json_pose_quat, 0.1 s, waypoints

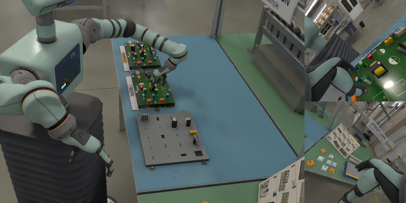R 365 -434 422, 0 0 -100, 100 0 0, 81, tips 13 -10 103, 18 89 104, 3 90 105. L 318 446 81, 0 1 -100, 83 55 0, 29, tips 13 -11 105, 13 -68 105, 6 -36 62. Base. Camera 635 -942 1040, -19 78 -60, 96 27 4
{"right": {"position": [0.365, -0.434, 0.422], "rotation": [0.000, 0.707, 0.707, 0.000], "gripper": 0.081, "thumb": [0.013, -0.010, 0.103], "index": [0.018, 0.089, 0.104], "middle": [0.003, 0.090, 0.105]}, "left": {"position": [0.318, 0.446, 0.081], "rotation": [0.001, -0.472, -0.882, -0.002], "gripper": 0.029, "thumb": [0.013, -0.011, 0.105], "index": [0.013, -0.068, 0.105], "middle": [0.006, -0.036, 0.062]}, "base": [0.000, 0.000, 0.000]}

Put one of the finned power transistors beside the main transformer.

{"right": {"position": [0.366, -0.434, 0.423], "rotation": [-0.001, 0.707, 0.707, 0.000]}, "left": {"position": [0.340, 0.422, 0.081], "rotation": [0.001, -0.413, -0.911, -0.001]}}
